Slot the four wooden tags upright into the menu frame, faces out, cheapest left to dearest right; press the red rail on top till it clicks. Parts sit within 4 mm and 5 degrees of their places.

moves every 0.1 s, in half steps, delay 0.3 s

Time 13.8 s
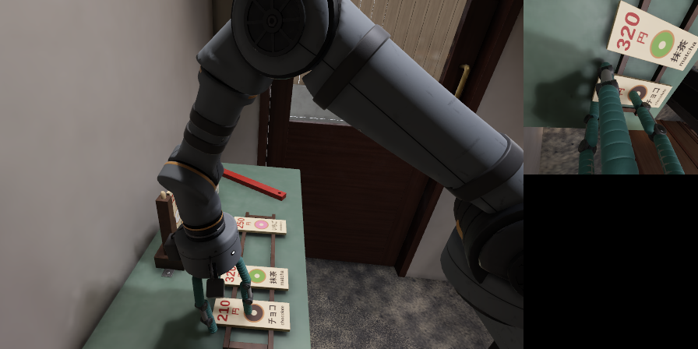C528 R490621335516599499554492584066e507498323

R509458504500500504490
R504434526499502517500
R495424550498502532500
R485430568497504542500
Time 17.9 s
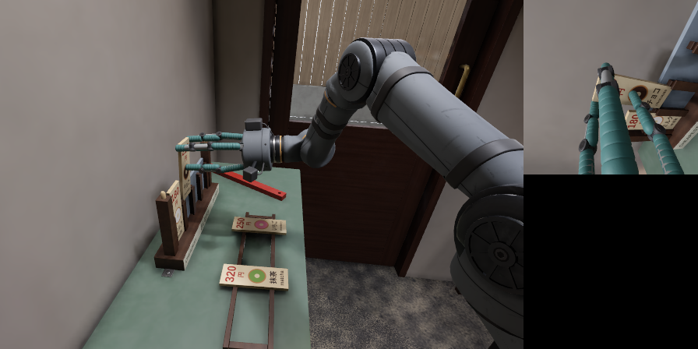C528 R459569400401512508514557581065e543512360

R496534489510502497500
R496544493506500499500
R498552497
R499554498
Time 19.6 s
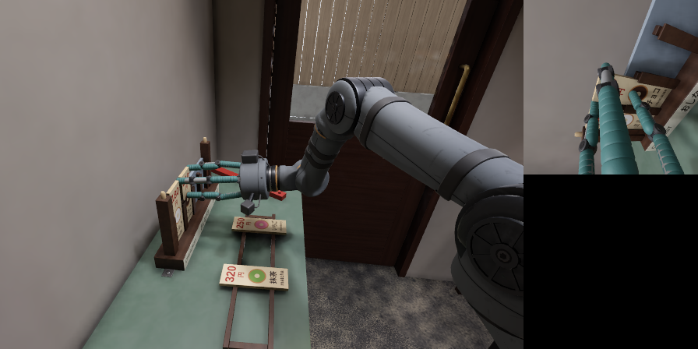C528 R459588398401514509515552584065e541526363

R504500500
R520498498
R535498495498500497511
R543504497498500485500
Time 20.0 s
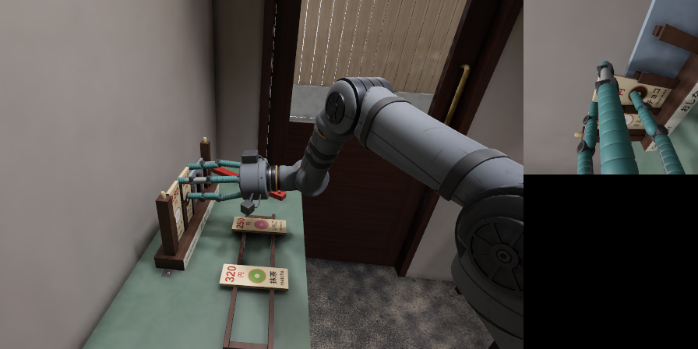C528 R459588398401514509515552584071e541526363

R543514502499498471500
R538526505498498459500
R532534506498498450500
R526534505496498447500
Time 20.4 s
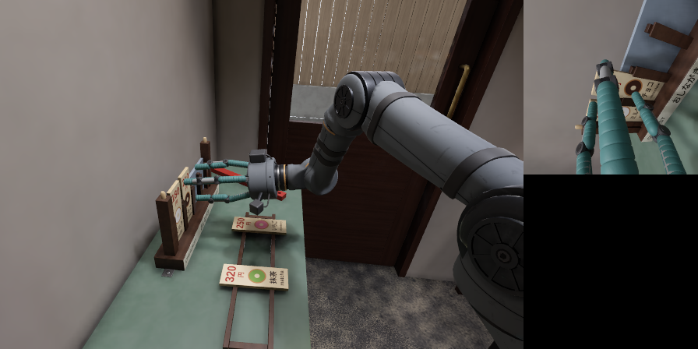C528 R465588397402519509518552584080e545522362

R529532506496498447500
R530534507497498445500
R532534506497498445500
R532532506496498447500
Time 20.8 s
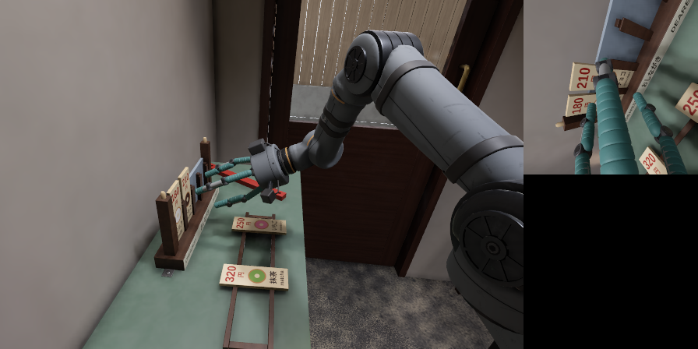C528 R471594398412547507531546583082e545508361

R532532506496500447500
R532532506496500447500
R529528506497500448500
R530528507497498448500
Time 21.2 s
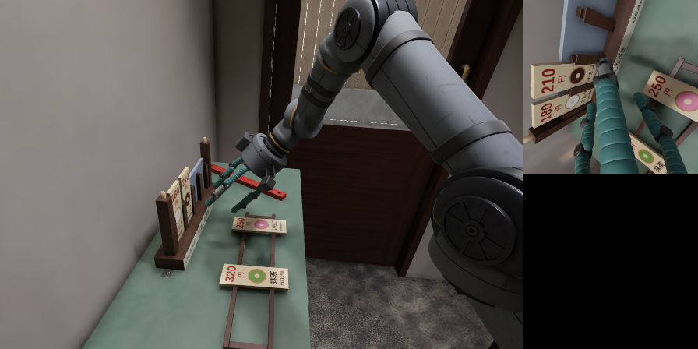C528 R479602399441580503546531583082e538498361

R533530504497498448500
R534530505498500447500
R532526506498500450500
R525520503500500461500
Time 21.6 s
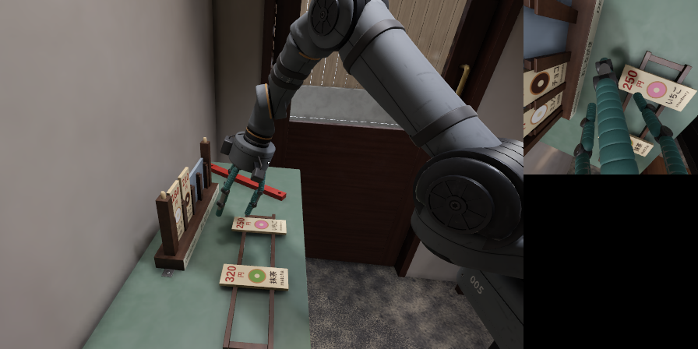C528 R486608401475597501554513583082e529495365

R519514500501500474500
R509506499501500486500
hold
hold
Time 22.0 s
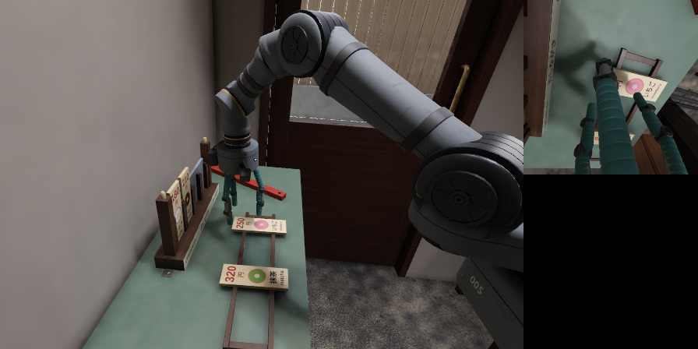C528 R492613403509600499555496584082e519506368

hold
R499508498
R497518499
R496526500
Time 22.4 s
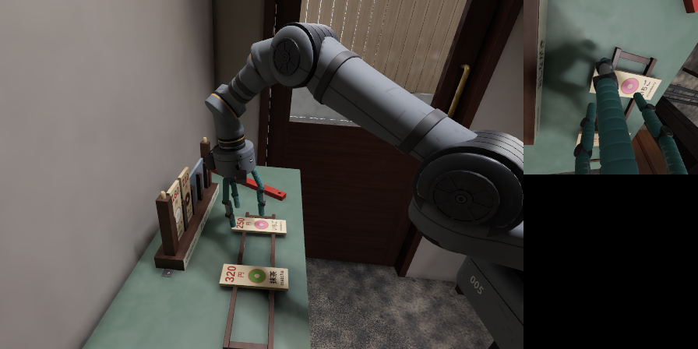C528 R493614403516599499554492584082e517509368

R496528500
R497522499
R497516499500500500476
R497510499
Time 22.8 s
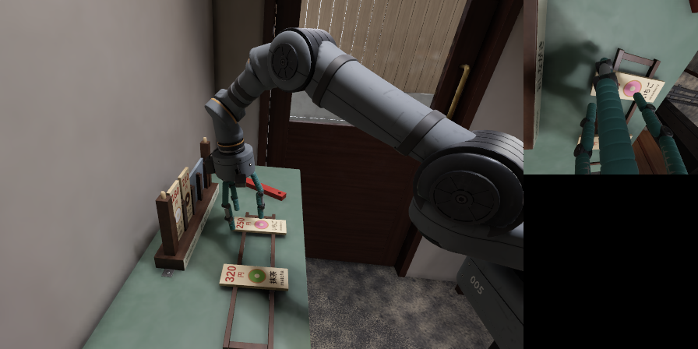C528 R493617403516599499554492584082e516511368

R500506500
hold
hold
hold
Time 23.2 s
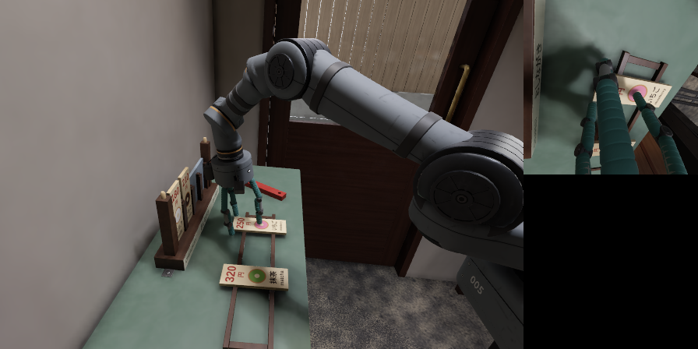C528 R492621402516599499554492584078e515514369

hold
hold
R500502500498500501490
hold
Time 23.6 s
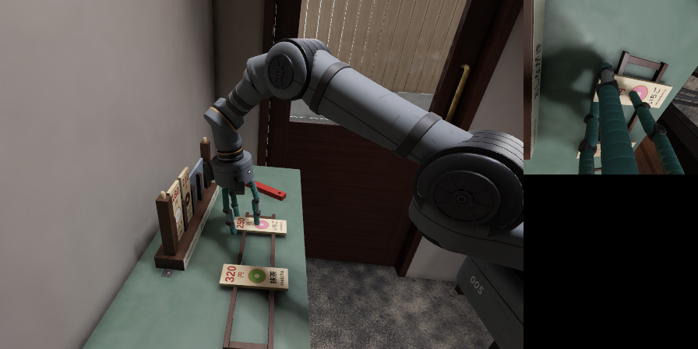C528 R492621402516599499554492584065e515514369

R500502500500500500500
hold
hold
R504480500
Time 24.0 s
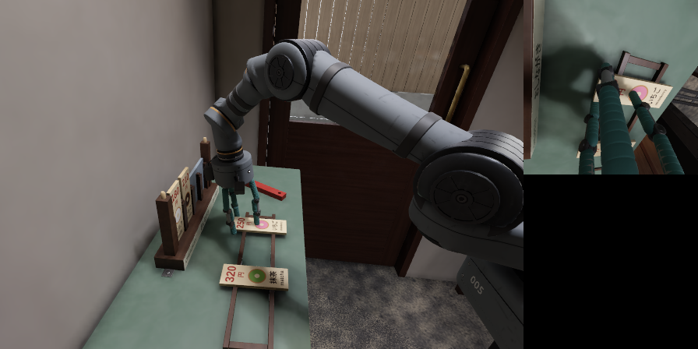C528 R492621402516599499554492584065e515514369

R507458500500500504500
R501434506500502519500
R492420510497504534500
R479422515497504546500
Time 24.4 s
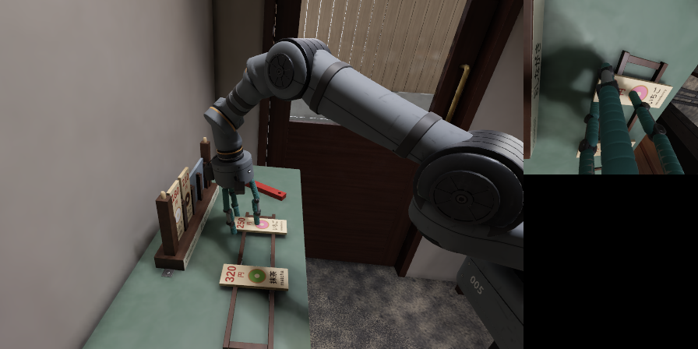C528 R492621402516599499554492584065e516513369

R471434518499504552500
R467442520498504555500
R469442521499504557500
R470442523499504557500
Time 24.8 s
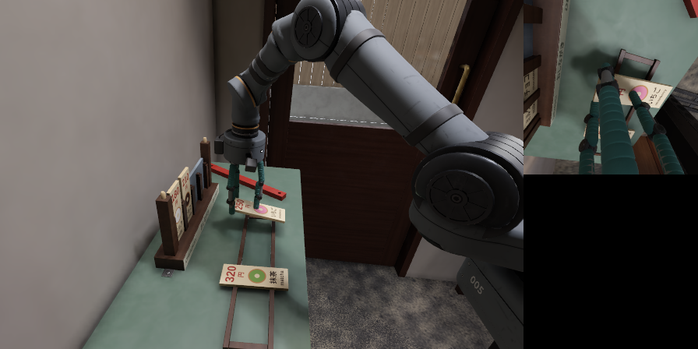C528 R491605404493600499556505583065e526497367

R469442521498504555500
R469440521498504555500
R469438521501504556500
R469438521502504557500
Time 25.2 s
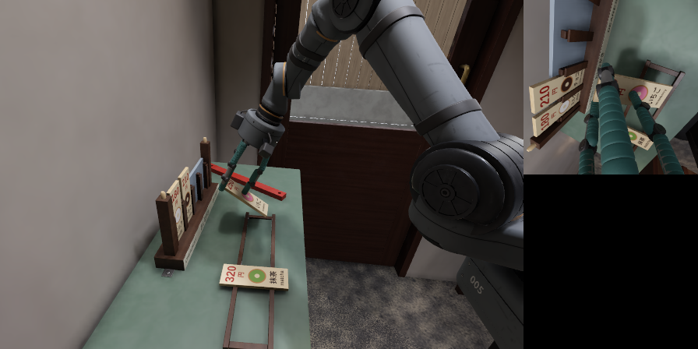C528 R484592408454589500553527581065e539488368

R469438521499506557500
R466438521499504557500
R463442520500504554500
R461452517500504547500
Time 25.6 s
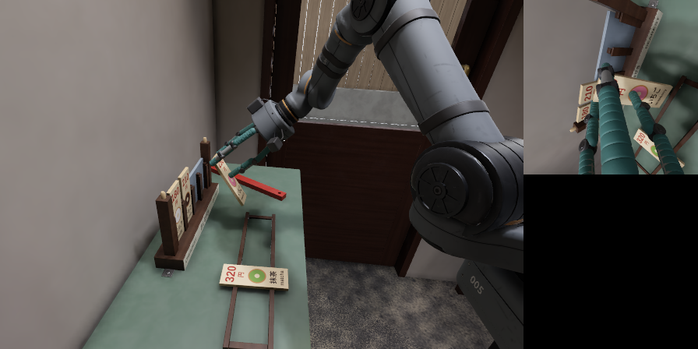C528 R478579413423564502540546579065e547490372

R458464511500504539500
R459476506501502532500
R464486503500502523500
R479494501498502513500
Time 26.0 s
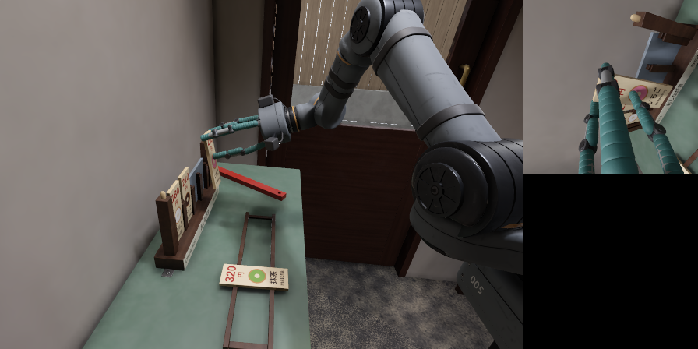C528 R470567417405531505523559578065e549498377

R492498498500500504500
hold
hold
hold
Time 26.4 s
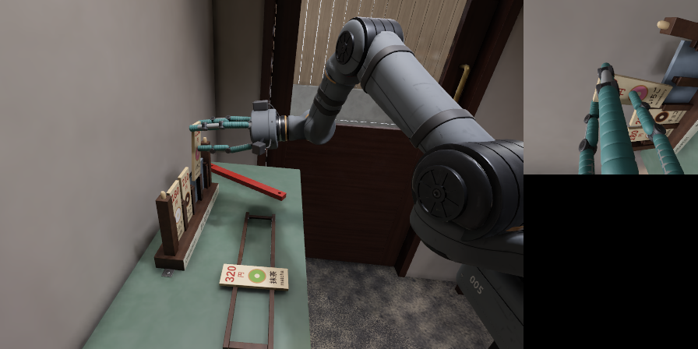C528 R463564418401513507514562577065e546506380

hold
R493504500500502500500
R488508500
R488510500
R495508503
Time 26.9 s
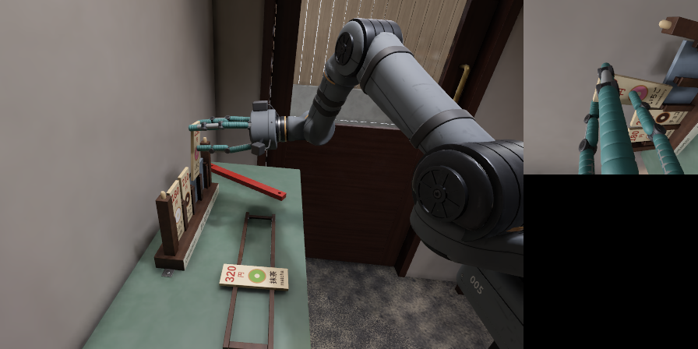C528 R463563418401513507513562578065e545506380

R497506507500500500500
R499508510
R500508507502500499500
R498508501504500500500
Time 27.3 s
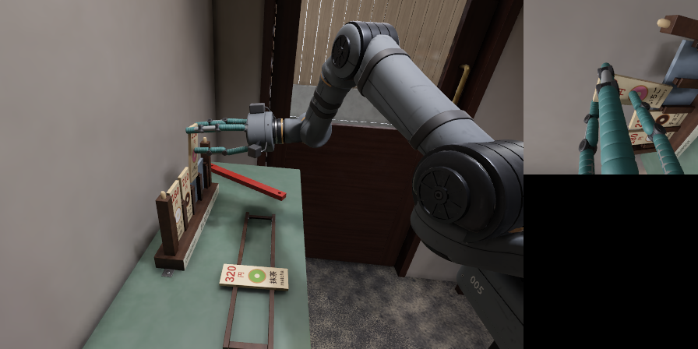C528 R461565418401513507514562577065e544507380

R499510494507502500500
R499512491512502500500
R500510493
hold
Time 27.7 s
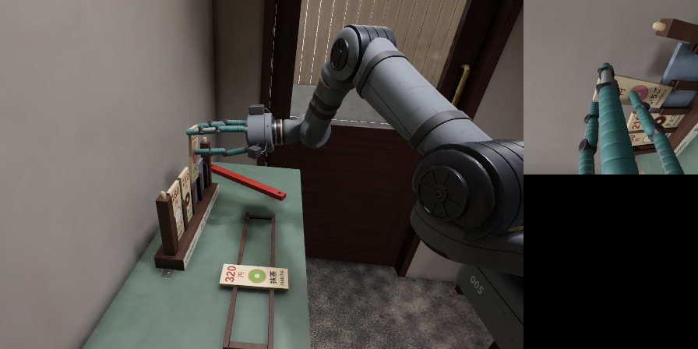C528 R461567419401514507514561578065e544508381

hold
hold
R496508493506500499500
R494520487512500497500
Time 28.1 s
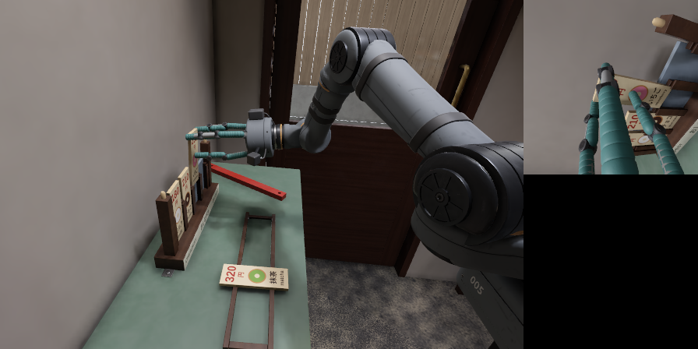C528 R461569418401514509515557581065e543509380

R494532487511500496500
R497544490506500499500
R498552497502500499500
R500556500
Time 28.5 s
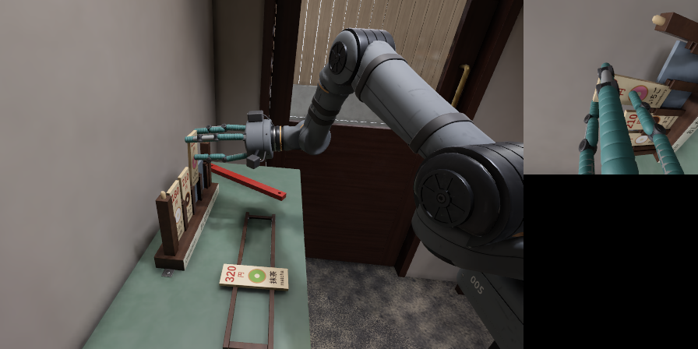C528 R460570416402515509516554583065e543510379

R500548500
R500534500
R500526500
R499522498
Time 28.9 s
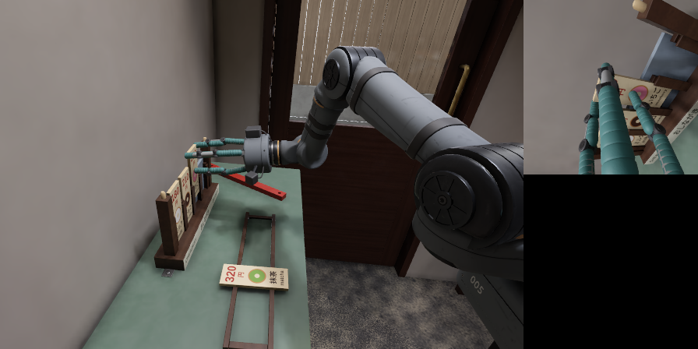C528 R460581415402516509516551584065e542518381

R500512500
R499504498
hold
R500500500498500501500
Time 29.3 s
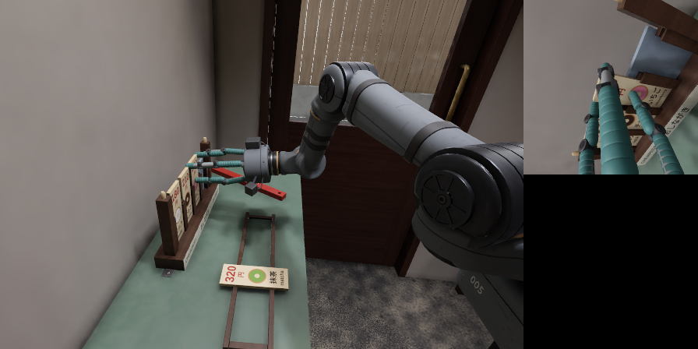C528 R460588415402516510516551584065e541523382

hold
hold
R499500498500500500510
R499500498500500500507
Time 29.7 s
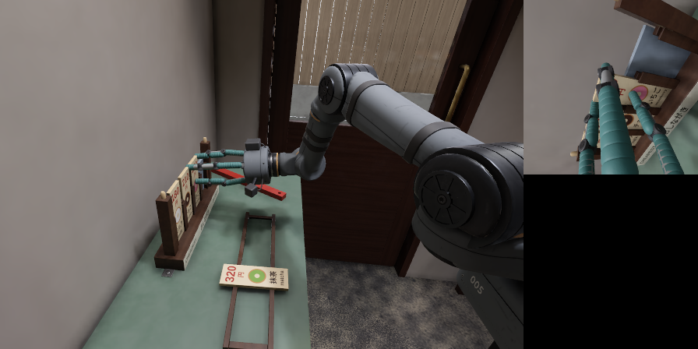C528 R460588415402516510516551584065e541524382

R500500500
R500500500
R503500501
R518498499
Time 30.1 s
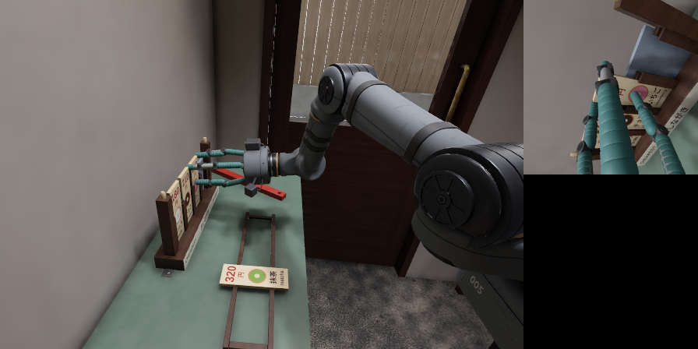C528 R460588415402516510517551584072e541524382

R535498493500498496510
R544506476500494484500
R541516459500486472500
R531524444500482461500
R524532436501480451500
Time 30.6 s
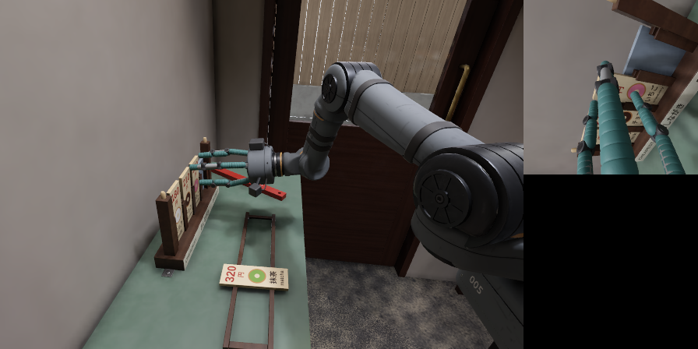C528 R464588415402517510517551584072e544522383

R521536431503480447500
R523536430505482446500
R524534432505486446500
R525534433505490446500
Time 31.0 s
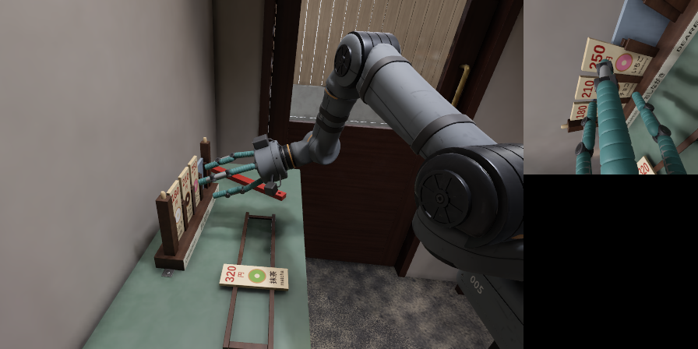C528 R471592404409542499520546586081e545508378

R525534433506494445500
R526532435507498446500
R522528440506502452500
R520526448504506456500
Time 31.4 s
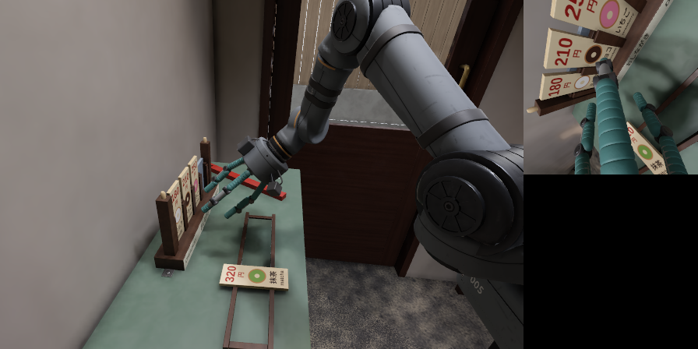C528 R477600389433574492527534590082e539495366

R519524454504506460500
R517520459504508465500
R516518457503510466500
R516518457501510467500
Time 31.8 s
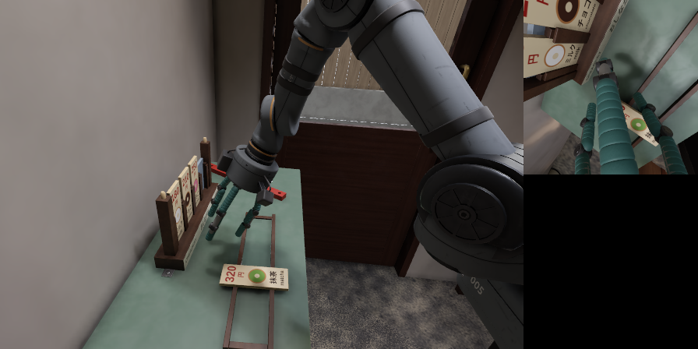C528 R481605377460591495536521591082e529487355

R520522453500512461500
R523524449502516457500
R520518460503514463500
R515512470501510474500
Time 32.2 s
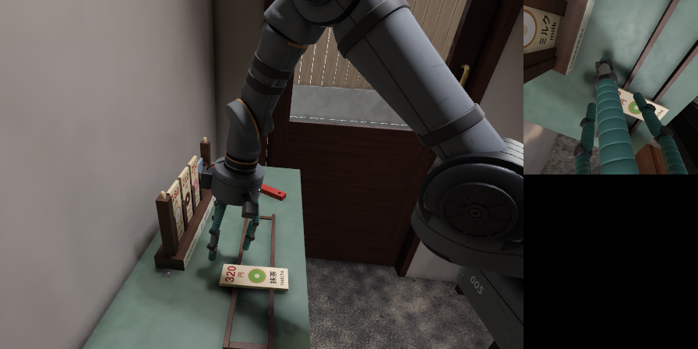C528 R485610367488599499546507589082e521487348

R508506486499506487500
hold
R502500499
hold
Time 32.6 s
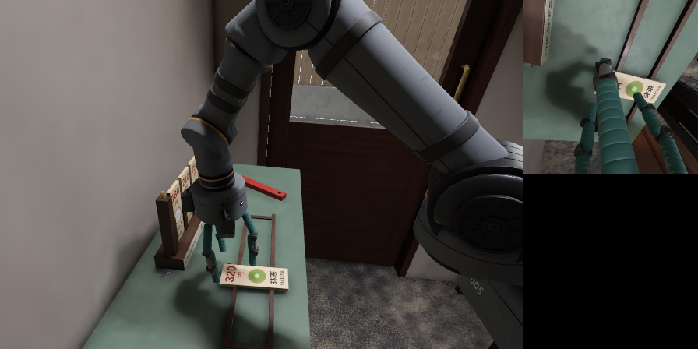C528 R489614358514599499554493584082e511494341

R500502500
R500514500
R502526499
R502530499
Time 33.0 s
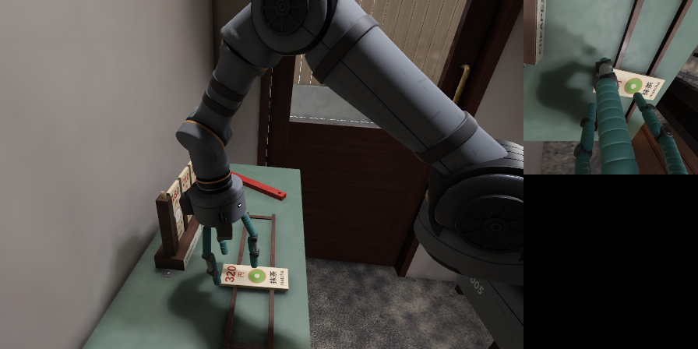C528 R490614357516599499554492584082e511494340

R503526501500500500476
R501516502
R502508499
hold
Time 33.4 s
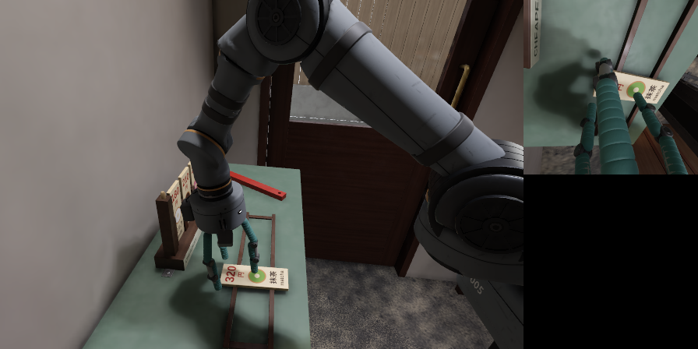C528 R490619357516599499554492584082e509497341

R500500500
hold
hold
hold
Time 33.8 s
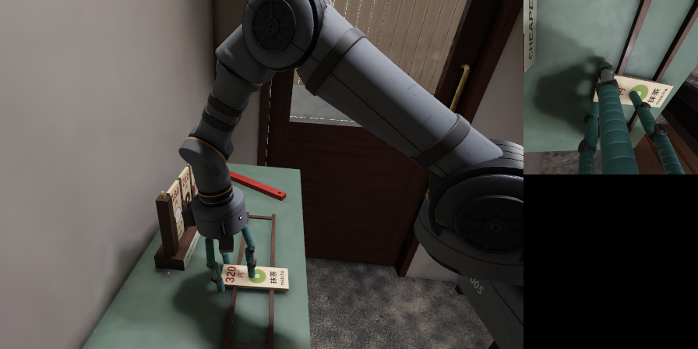C528 R490621357516599499554492584066e508499342

R500500500500500500490
hold
hold
R504480500
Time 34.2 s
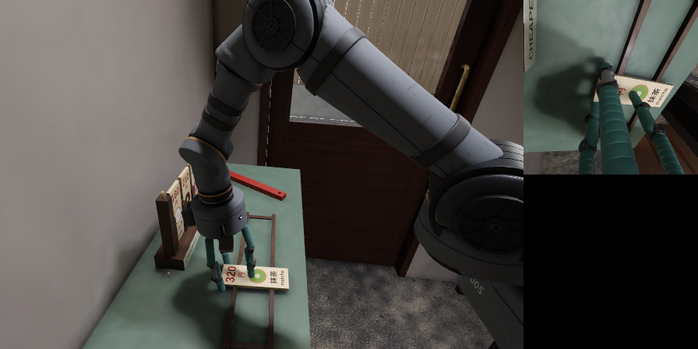C528 R490621357516599499554492584065e508499342

R508458505499498503500
R503436528502498515500
R495424554504500530500
R486428577504500545500
